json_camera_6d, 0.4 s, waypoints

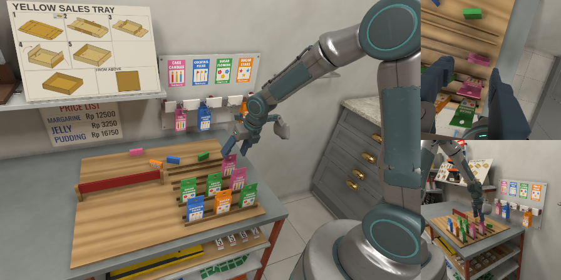R 124 46 923, -16 66 74, 93 -14 33, 68. Base. Camera 1507, 7 -82 -57
{"arm": {"position": [0.124, 0.046, 0.923], "rotation": [-0.318, -0.742, 0.591, 0.935, -0.142, 0.326], "gripper": 0.068}, "base": [0.000, 0.000, 0.000]}

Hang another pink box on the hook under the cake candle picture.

{"arm": {"position": [0.109, 0.097, 0.964], "rotation": [-0.315, -0.741, 0.593, 0.936, -0.139, 0.323], "gripper": 0.068}, "base": [0.000, 0.000, 0.000]}
